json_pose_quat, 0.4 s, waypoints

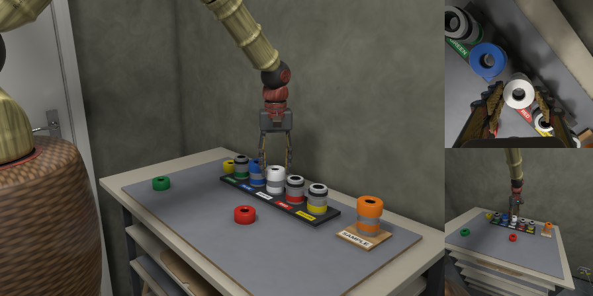R 737 -43 955, 1 0 -100, 76 -65 1, 57. Base. Camera -14 -751 1360, 58 75 -31, 78 -62 -3
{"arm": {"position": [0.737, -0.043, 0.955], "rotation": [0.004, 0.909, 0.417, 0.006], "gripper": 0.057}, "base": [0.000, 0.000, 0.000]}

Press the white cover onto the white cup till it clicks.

{"arm": {"position": [0.737, -0.043, 0.950], "rotation": [0.003, 0.909, 0.417, 0.003], "gripper": 0.073}}
